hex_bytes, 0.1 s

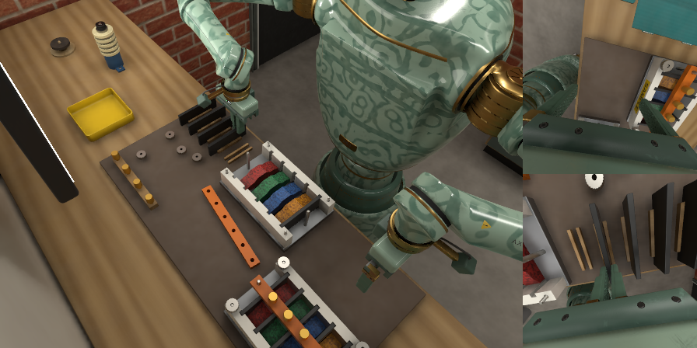R -56 743 668, 0 100 0, -65 0 76, 7. L 227 641 249, 0 100 0, -77 0 -64, 110. Base. Camera 1597, 1 82 57, 100 -1 0

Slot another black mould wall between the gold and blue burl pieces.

7FB8007ED800800800FFF800800800800800800000800800800
